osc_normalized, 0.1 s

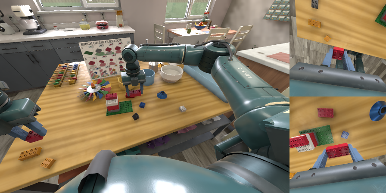R 510 -117 936, -1 0 -100, -11 -99 1, 63. L 357 247 1000, 1 1 -100, 3 -100 -1, 30. Base. Head -20 44. Camera 107 -28 1297, 68 -25 -69, -34 -94 0

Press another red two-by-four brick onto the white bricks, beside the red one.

[0.028, 0.141, 0.019, 0.000, 0.000, 0.000, 0.04, 0.000, 0.000, 0.000, 0.000, 0.000, 0.000, 1.00, 0.000, 0.000, 0.000, 0.000, 0.000]
